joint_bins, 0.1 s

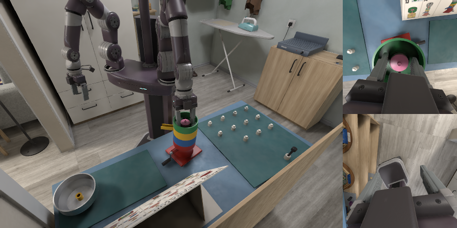R joints 12 -13 42 125 0 19 0, 309 -244 211, 14 -3 -99, -21 -98 0, 94. L joints 38 -7 37 122 1 14 -1, 299 376 219, 20 15 -97, 61 -79 0, 54. Torso joints 716. Base. Camera 843 552 740, -70 -32 -64, -40 92 -1

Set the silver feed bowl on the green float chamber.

128 128 128 128 128 128 128 255 128 127 127 128 128 130 128 147 128 128 128 128
